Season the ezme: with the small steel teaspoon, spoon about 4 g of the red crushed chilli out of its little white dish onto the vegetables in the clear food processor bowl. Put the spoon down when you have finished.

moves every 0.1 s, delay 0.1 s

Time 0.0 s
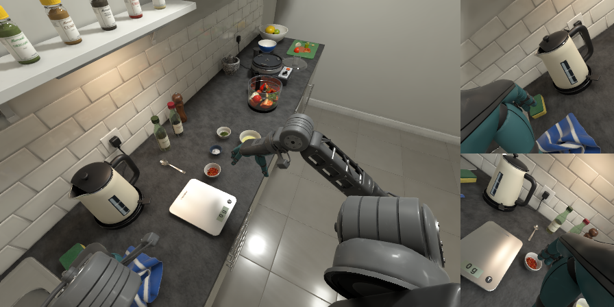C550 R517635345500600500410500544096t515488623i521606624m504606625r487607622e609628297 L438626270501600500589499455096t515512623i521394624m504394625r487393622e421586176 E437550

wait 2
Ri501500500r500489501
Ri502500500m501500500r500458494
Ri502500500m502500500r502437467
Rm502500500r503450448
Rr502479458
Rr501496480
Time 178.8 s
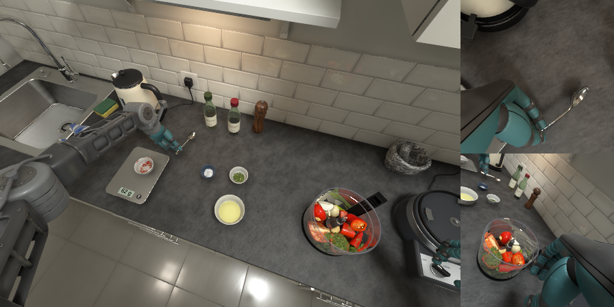C558 R615619250500600500471500596031t515524625i524570626m506570626r490540566e608622158 L449672363567567467550427453000t514460625i523446625m506448625r490457556e404592283 E508558

hold
hold
L501501500
L502503501501499499500
L503505501502498499500
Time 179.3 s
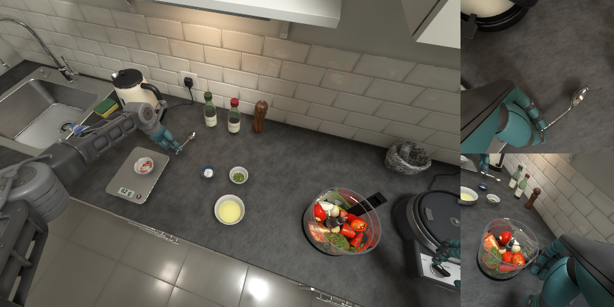C558 R615619250500600500471500596031t515524625i524570626m506570626r490540566e608622158 L449672363567567467550427453000t514460625i523446625m506448625r490457556e404592283 E508558

L504507501502498499500
L505507501502498500500
L504507501
L502506500501499499500
L501506500
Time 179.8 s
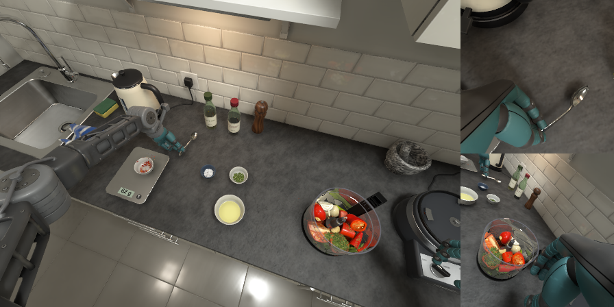C558 R615619250500600500471500596031t515524625i524570626m506570626r490540566e608622158 L451676363568567471550428452000t514460625i523446625m506448625r490457556e404594283 E508558

hold
L501502500
L501502500
hold
hold
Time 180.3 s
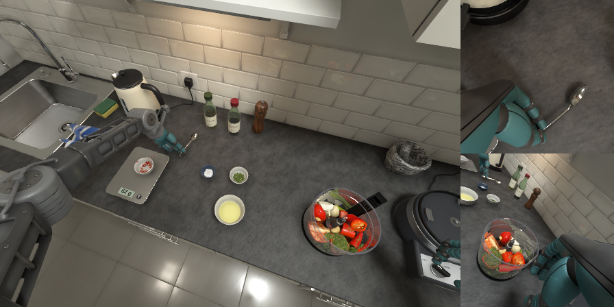C558 R615619250500600500471500596031t515524625i524570626m506570626r490540566e608622158 L451677363569567472550428453000t514461625i523446625m506450624r490457556e405594283 E508558

L501502500500500500500
Lm500502499
hold
hold
hold
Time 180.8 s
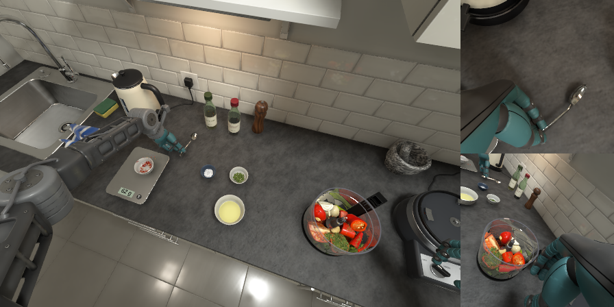C558 R615619250500600500471500596031t515524625i524570626m506570626r490540566e608623158 L451677364569567472550428453000t514461625i523446625m506450624r490457556e405594283 E508558

hold
hold
hold
hold
hold
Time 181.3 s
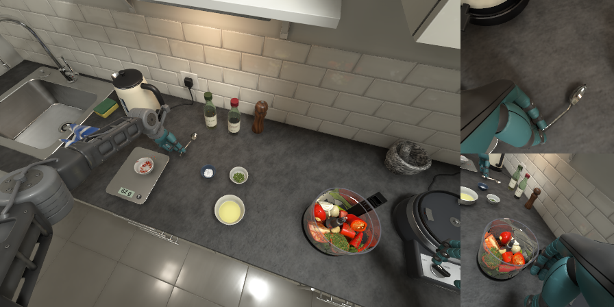C558 R615619250500600500471500596031t515524625i524570626m506570626r490540566e608622158 L451677364569567472551428453000t514461625i523446625m506450624r490457556e405594283 E508558

hold
hold
hold
hold
hold
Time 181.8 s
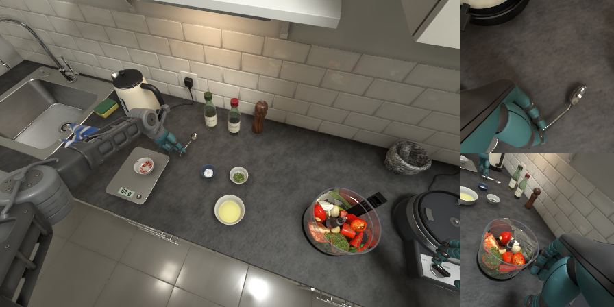C558 R615619250500600500471500596031t515524625i524570626m506570626r490540566e608622158 L451677364569567472551428453000t514461625i523446625m506450624r490457556e405594283 E508558

hold
hold
hold
L500501499t500488496i500504499m500501500
Lt500495499i500502500
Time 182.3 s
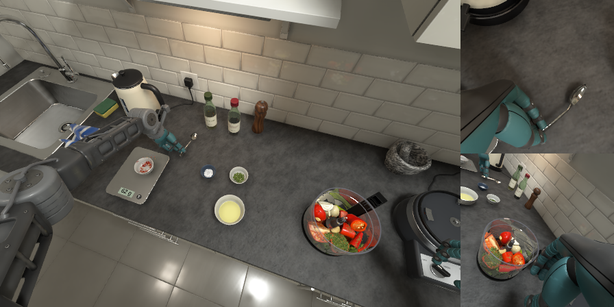C558 R615619250500600500471500596031t515524625i524570626m506570626r490540566e608622158 L451677364569567472550428453000t514461625i523446625m506450624r490457556e405594283 E508558

L500500499t500501500i500499500m500499500
L500499499500500501500t500503500i500498500m500497500
L501498498502500505500t500504500i500495500m500495500
L503497498504500509500t500512499i500487500m500486500r500501503
L504496497506500514500t500522499i500477500m500471500r500502506
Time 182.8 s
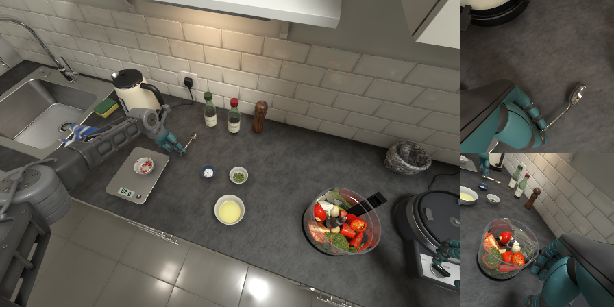C558 R615619250500600500471500596031t515524625i524570626m506570626r490540566e608622158 L451676363566570473554431451006t515465625i523442626m506446625r490457556e403592283 E508558

L506496497507500518500t500530499i500470500m500459499r500503507e500482505
L505498496507500519500t500533499i500469500m499451497r500502506
L504501496506500519500i500471499m499458495
L504505494506500518500i500475497m499466494r500500502
L504507494506500518500t500503500i500478495m499474496
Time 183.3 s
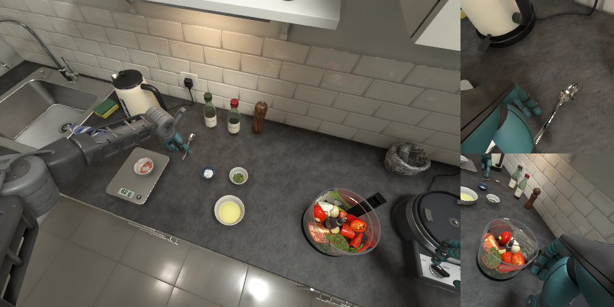C558 R615619250500600500471500596031t515524625i524570626m506570626r490540566e608623157 L454674363540590484571458444087t515505624i523407627m506399621r490460565e405585285 E508558

L503507494505500518500i501482494r500500501
L504505495505500517500i501497499m500490500
L504503497506500515500i500508503m500500503e520497508
L504501498505500514500m501516506
L502499499504500511500m501520506
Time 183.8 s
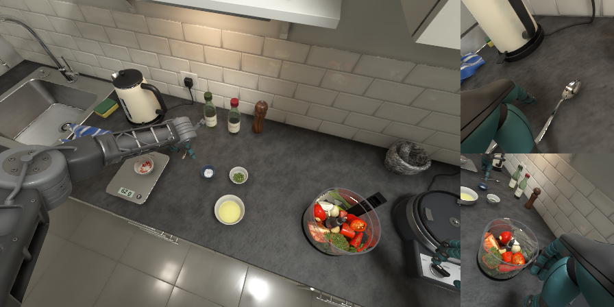C558 R615619250500600500471500596031t515524625i524570626m506570626r490540566e608622158 L454676361514599494579485441096t515506624i524393624m505379619r490460566e412583288 E508558

L501497499503500508500i500501500m501516504
L499494499
L499490500501501501500i501498499m500503500
L496483499500503500500
L494477498500505501500
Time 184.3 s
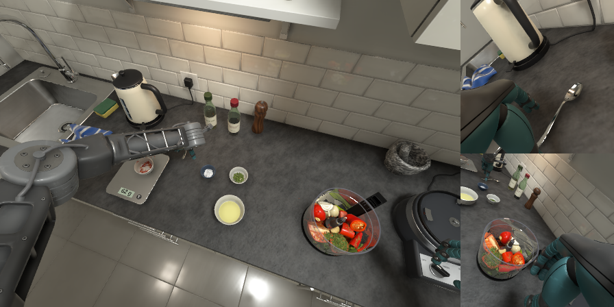C558 R615619250500600500471500596031t515524625i524570626m506570626r490540566e608623157 L454674361502600499580498440091t515506624i523402627m506399626r490460566e415582289 E508558

L489473496500507501500
L483473493500510500500e469479491
L474476489499513500500e462478486
L468480485499514500500e456481480
L465485482500515500500e454485474
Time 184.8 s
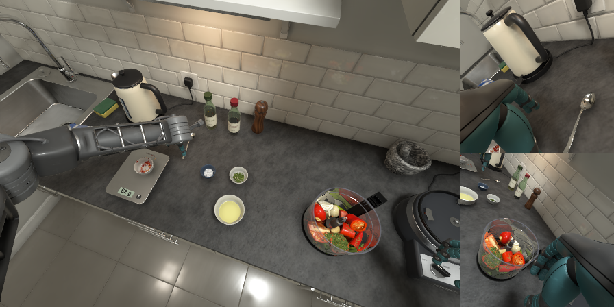C558 R615619250500600500471500596031t515524625i524570626m506570626r490540566e608622158 L445659357501600499568499426091t515506625i524402627m506400625r490460566e396570283 E508558

L465489481500515500500
L467493481500514501500
L469498482500513501500
L473502482500511500500
L475505482499509500500
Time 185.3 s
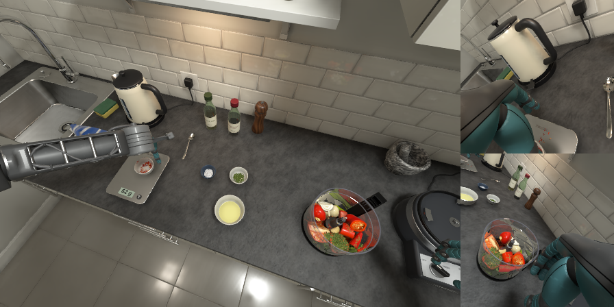C558 R615619250500600500471500596031t515524625i524570626m506570626r490540566e608623157 L429655349499600499548500413091t515506625i524402627m506400625r490460566e379568271 E508558

L479506485500508500500
L483506488500507500500
L488505491500505500500
L492503494e492505491
L496502497500501500500e497504494
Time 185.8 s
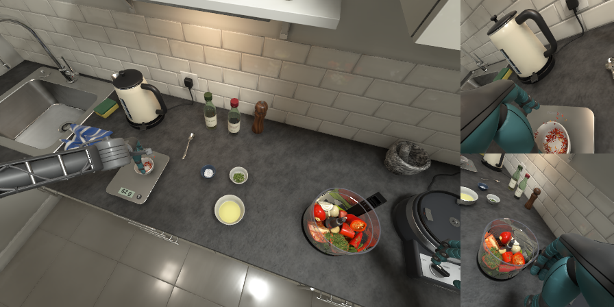C558 R615619250500600500471500596031t515524625i524570626m506570626r490540566e608623157 L418658341499600499535499406091t515506625i524402627m506400625r490460566e369570259 E508558

Le499503497
hold
L499500500
hold
hold
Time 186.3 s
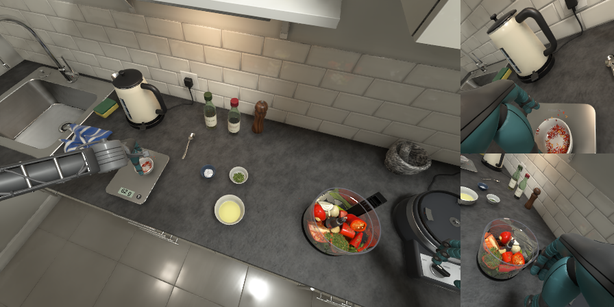C558 R615619250500600500471500596031t515524625i524570626m506570626r490540566e608623158 L418658340499600499535499406091t515506625i524402627m506400625r490460566e368570258 E508558

hold
hold
hold
hold
hold
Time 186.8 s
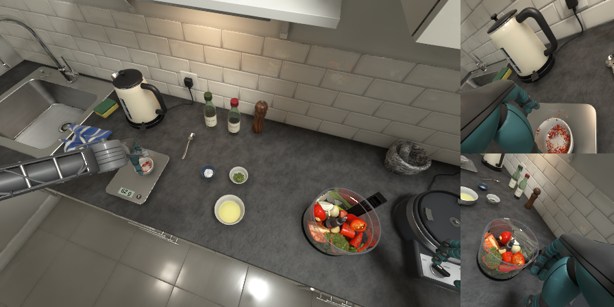C558 R615619250500600500471500596031t515524625i524570626m506570626r490540566e608623158 L418658340499600499535499406091t515506625i524402627m506400625r490460566e368570258 E508558

hold
hold
hold
hold
hold
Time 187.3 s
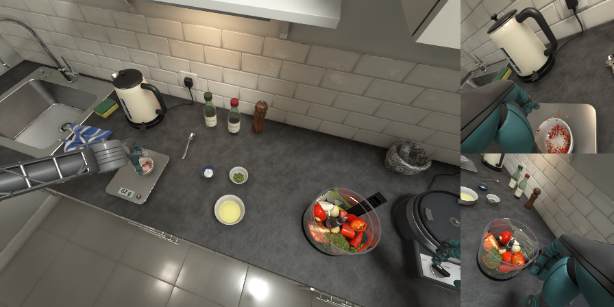C558 R615619250500600500471500596031t515524625i524570626m506570626r490540566e608623158 L418658340499600499535499406091t515506625i524402627m506400625r490460566e368570258 E508558

hold
hold
hold
hold
hold
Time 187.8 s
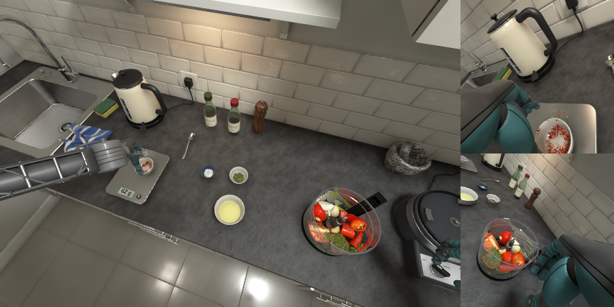C558 R615619250500600500471500596031t515524625i524570626m506570626r490540566e608623158 L418658340499600499535499406091t515506625i524402627m506400625r490460566e368570258 E508558

hold
hold
hold
hold
hold
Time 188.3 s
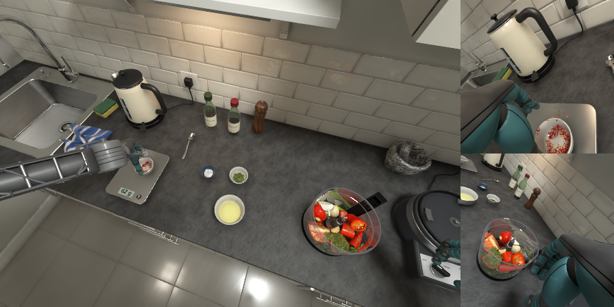C558 R615619250500600500471500596031t515524625i524570626m506570626r490540566e608623158 L418658340499600499535499406091t515506625i524402627m506400625r490460566e368570258 E508558

hold
hold
hold
hold
hold
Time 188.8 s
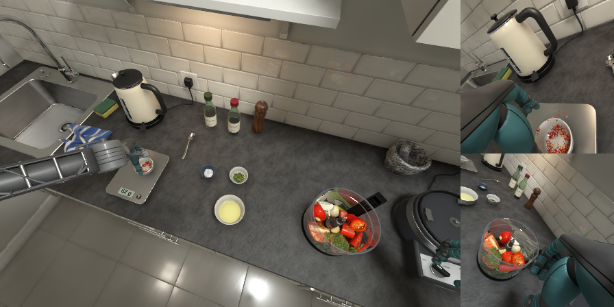C558 R615619250500600500471500596031t515524625i524570626m506570626r490540566e608623158 L418658340499600499535499406091t515506625i524402627m506400625r490460566e368570258 E508558

hold
hold
hold
hold
hold
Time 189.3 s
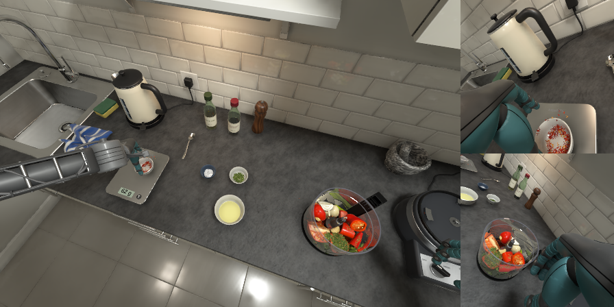C558 R615619250500600500471500596031t515524625i524570626m506570626r490540566e608623158 L418658340499600499535499406091t515506625i524402627m506400625r490460566e368570258 E508558

hold
hold
hold
hold
hold
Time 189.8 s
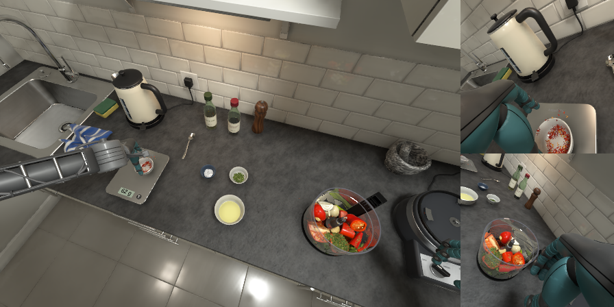C558 R615619250500600500471500596031t515524625i524570626m506570626r490540566e608623158 L418658340499600499535499406091t515506625i524402627m506400625r490460566e368570258 E508558

hold
hold
hold
hold
hold
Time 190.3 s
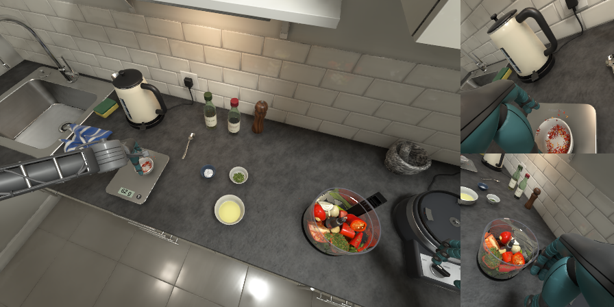C558 R615619250500600500471500596031t515524625i524570626m506570626r490540566e608623158 L418658340499600499535499406091t515506625i524402627m506400625r490460566e368570258 E508558

hold
hold
hold
hold
hold
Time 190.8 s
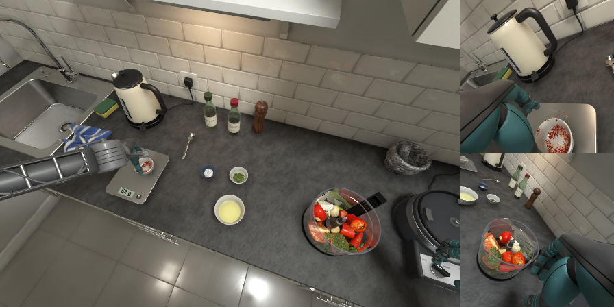C558 R615619250500600500471500596031t515524625i524570626m506570626r490540566e608623158 L418658340499600499535499406091t515506625i524402627m506400625r490460566e368570258 E508558

hold
hold
hold
hold
hold
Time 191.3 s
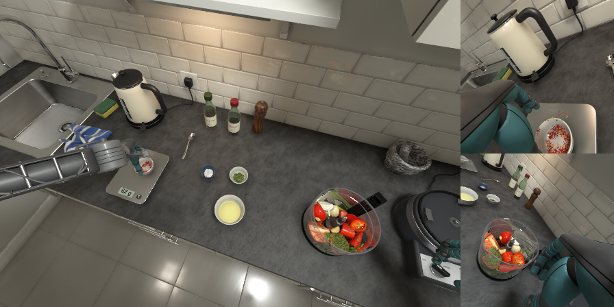C558 R615619250500600500471500596031t515524625i524570626m506570626r490540566e608623158 L418658340499600499535499406091t515506625i524402627m506400625r490460566e368570258 E508558

hold
hold
hold
hold
hold
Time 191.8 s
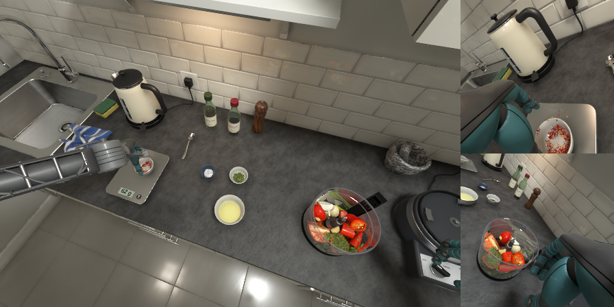C558 R615619250500600500471500596031t515524625i524570626m506570626r490540566e608623158 L418658340499600499535499406091t515506625i524402627m506400625r490460566e368570258 E508558

hold
hold
hold
hold
hold
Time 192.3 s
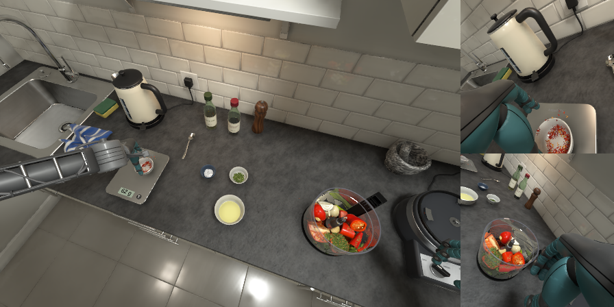C558 R615619250500600500471500596031t515524625i524570626m506570626r490540566e608623158 L418658340499600499535499406091t515506625i524402627m506400625r490460566e368570258 E508558

hold
hold
hold
hold
hold
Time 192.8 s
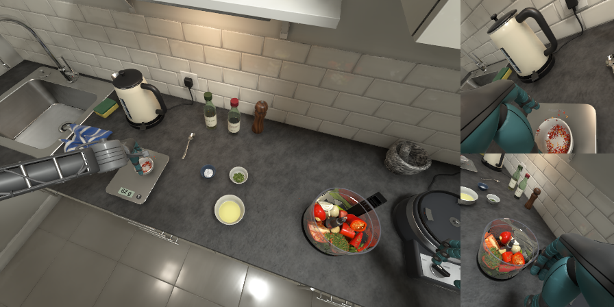C558 R615619250500600500471500596031t515524625i524570626m506570626r490540566e608623158 L418658340499600499535499406091t515506625i524402627m506400625r490460566e368570258 E508558

hold
hold
hold
hold
hold
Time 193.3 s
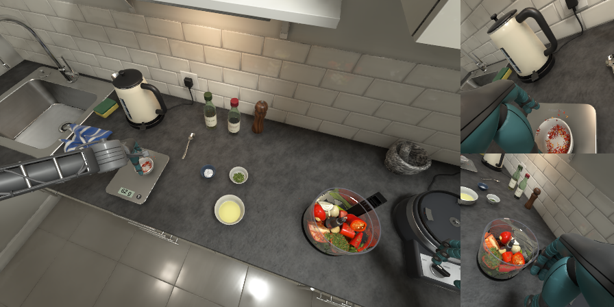C558 R615619250500600500471500596031t515524625i524570626m506570626r490540566e608623158 L418658340499600499535499406091t515506625i524402627m506400625r490460566e368570258 E508558

hold
hold
hold
hold
L501503501
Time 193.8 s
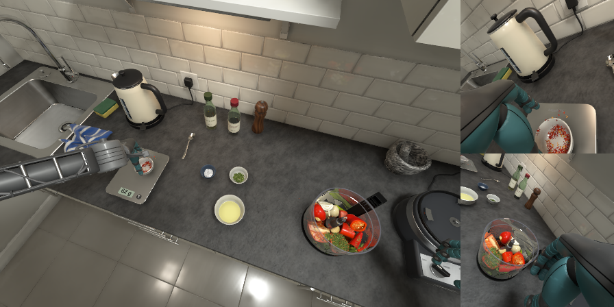C558 R615619250500600500471500596031t515524625i524570626m506570626r490540566e608623158 L418658340499600499535499406091t515506625i524402627m506400625r490460566e368570258 E508558

L501507501
L501512501
L501516501
L501517501
L501516501
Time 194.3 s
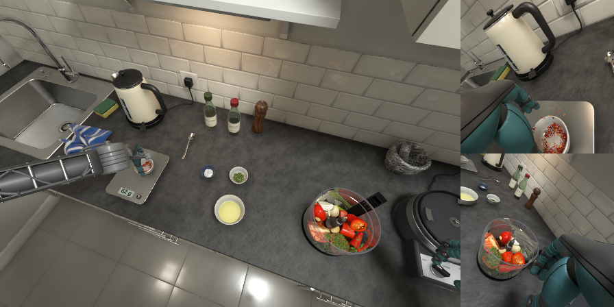C558 R615619250500600500471500596031t515524625i524570626m506570626r490540566e608623158 L418664341499600499535499406091t515506625i524402627m506400625r490460566e370572261 E508558

L500513500
L500511500
L500508500
L500505500
hold
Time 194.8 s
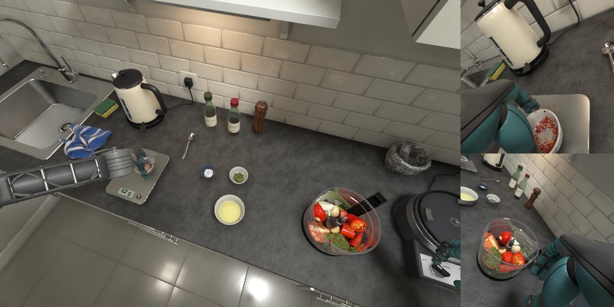C558 R615619250500600500471500596031t515524625i524570626m506570626r490540566e608623158 L418669341499600499535499406091t515506625i524402627m506400625r490460566e371574262 E508558

hold
L500500500
hold
hold
hold
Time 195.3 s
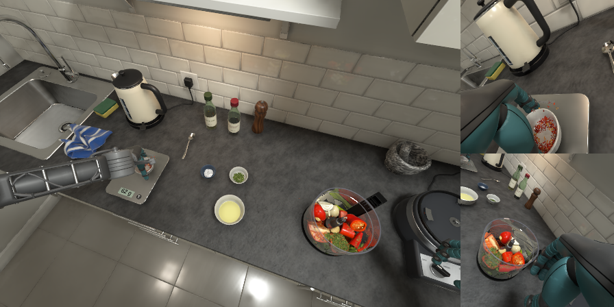C558 R615619250500600500471500596031t515524625i524570626m506570626r490540566e608623158 L418670341500600499535499406091t515506625i524402627m506400625r490460566e371574262 E508558

Lt500496500i500499499m500505500
Li500499499
Lt500496500i500498499m500505500
Lt500496500i500496498m500505500
Lt500496500i500496498m500505500
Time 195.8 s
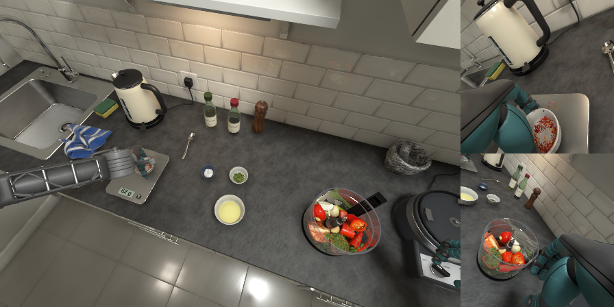C558 R615619250500600500471500596031t515524625i524570626m506570626r490540566e608623158 L418670341500600499535499406082t515502625i523405627m506405625r490460566e371574262 E508558

Lt500496500i500496498m500505500
Lt500497500i500491498m500505500
Lt500497500m500505500
Lt500497500m500505500
Lt500497500m500505500
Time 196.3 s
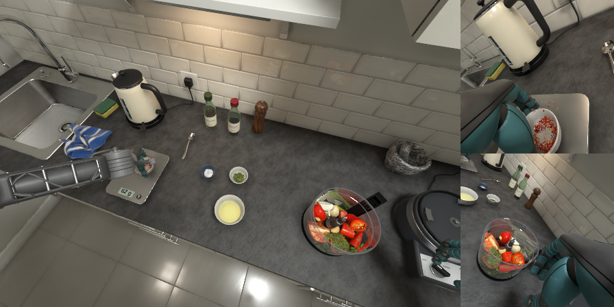C558 R615619250500600500471500596031t515524625i524570626m506570626r490540566e608623158 L418670341500600499535499406075t515496625i523399626m506414625r490460566e371574262 E508558

Lt500497500m500505500
Lt500497500m500501500
Lt500497500i501500500m500501500
Lt500491500i500503501m500504499r500499498
Lt500486500i500506502m500507499r500500497
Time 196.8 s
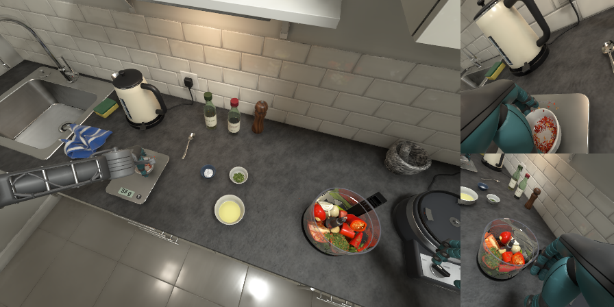C558 R615619250500600500471500596031t515524625i524570626m506570626r490540566e608623158 L418670341499600499535499406072t515494625i524399626m506416625r490460566e371574262 E508558

Lt500488500i500504501m500508499r500500497
Lt500489500i500504501m500510499r500500497
Lt500490499m500511498r500500497
Lr500500497
Lr500500497
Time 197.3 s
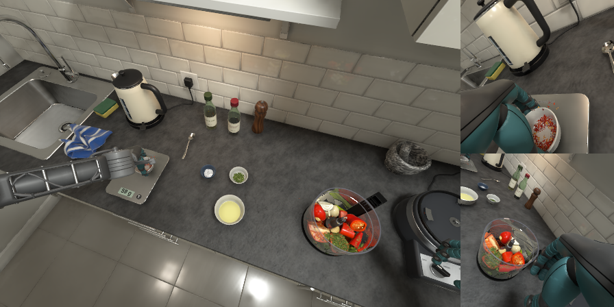C558 R615619250500600500471500596031t515524625i524570626m506570626r490540566e608623158 L418670341499600499535499406066t516491625i523405627m506415625r490460561e371574262 E508558

Lt499489499i500501500m500511498r500499497
hold
hold
Li500501499m500512498r500499499
hold
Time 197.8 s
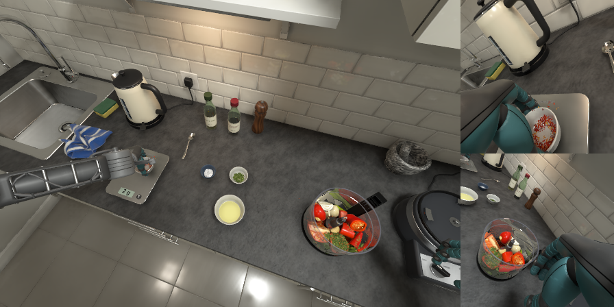C558 R615619250500600500471500596031t515524625i524570626m506570626r490540566e608622158 L418670341500600499535499406065t516490624i523406628m506416625r490459557e371574262 E508558

hold
Li500499500r500499499
hold
hold
hold
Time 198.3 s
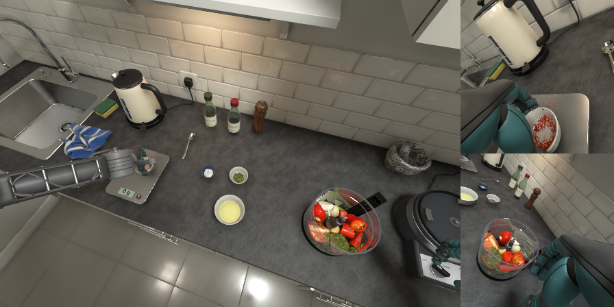C558 R615619250500600500471500596031t515524625i524570626m506570626r490540566e608622158 L418670341500600499535499406065t516491624i523407627m506416625r490457556e371574262 E508558

hold
hold
hold
hold
hold
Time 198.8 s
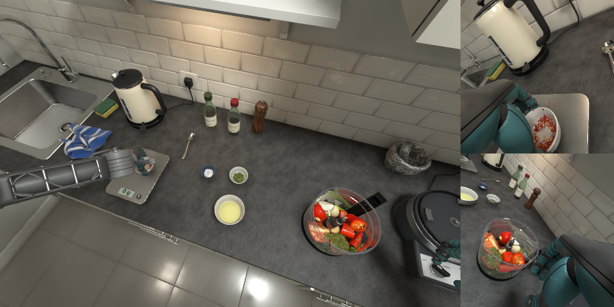C558 R615619250500600500471500596031t515524625i524570626m506570626r490540566e608622158 L418670341500600499535499406065t516491624i523407627m506416625r490457556e371574262 E508558

hold
hold
Lt498488499
hold
hold
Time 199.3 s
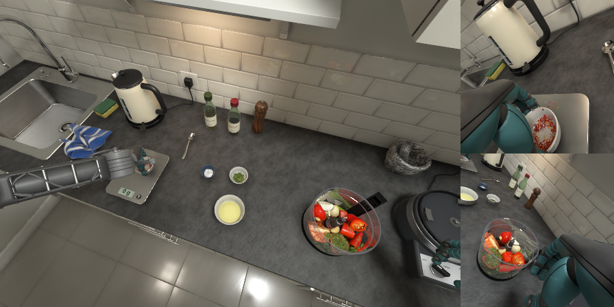C558 R615619250500600500471500596031t515524625i524570626m506570626r490540566e608622158 L418670341500600499535499406065t515490624i523407627m506416625r490457556e371574262 E508558

hold
hold
hold
hold
hold
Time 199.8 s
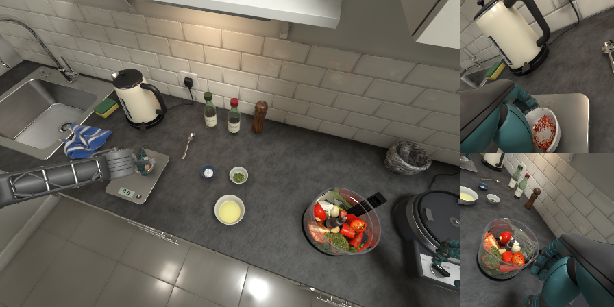C558 R615619250500600500471500596031t515524625i524570626m506570626r490540566e608622158 L418670341500600499535499406065t515490624i523407627m506416625r490457556e371574262 E508558

hold
hold
hold
hold
hold
